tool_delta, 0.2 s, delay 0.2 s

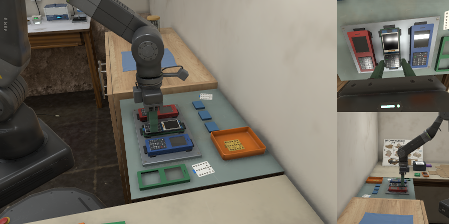R -50 426 595, 0 100 1, 21 1 -98, 48. Camera 469, -1 55 83, 100 1 0

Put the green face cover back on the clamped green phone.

R499575494500500500512
